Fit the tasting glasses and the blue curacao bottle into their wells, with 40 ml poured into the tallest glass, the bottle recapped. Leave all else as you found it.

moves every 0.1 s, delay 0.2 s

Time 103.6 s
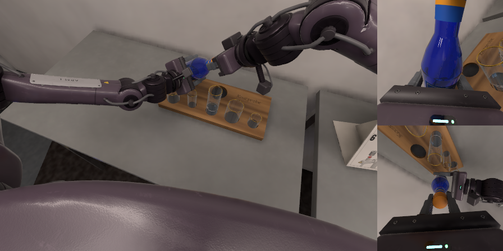C559 R520586356461572558421506439032e611549280 L513611379566527570536571439069e401559310 E510560

hold
hold
hold
hold
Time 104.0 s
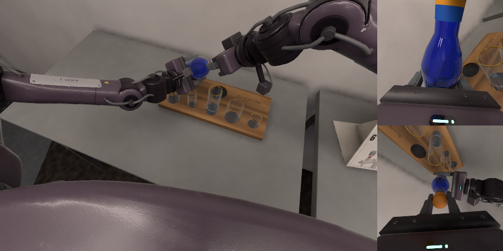C559 R520586356461572558421506439032e612549280 L513611379566527570536571439069e401559310 E510560

hold
hold
hold
R501499498499503502528
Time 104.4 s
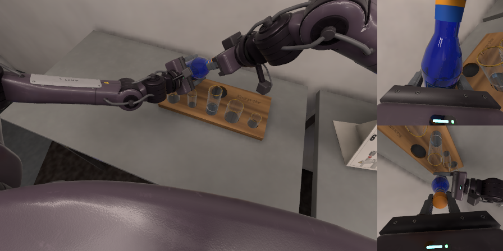C559 R520586356461571558421506439032e611549280 L513611379566526570536571439069e401559310 E510560

hold
hold
hold
hold
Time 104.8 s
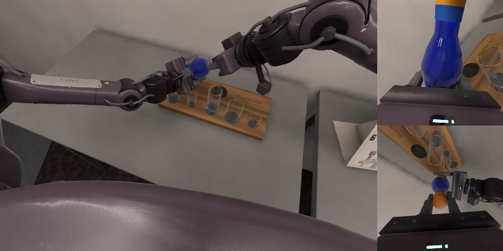C559 R521586356462571558420506440043e612549280 L513610380565525572539571441069e401559310 E510560

hold
hold
R503494494
R507486489
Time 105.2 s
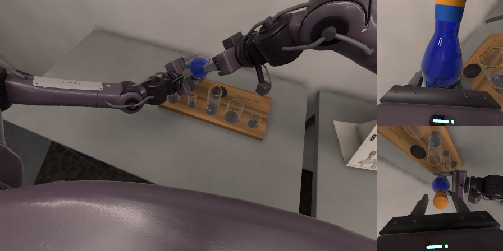C559 R521586356462571559419505441060e612550280 L513611379565524572540570441069e401560310 E510560

R512477483
R517470479
R521466489 L504497498498502500500
R524467504e507485490 L508496499495505499500
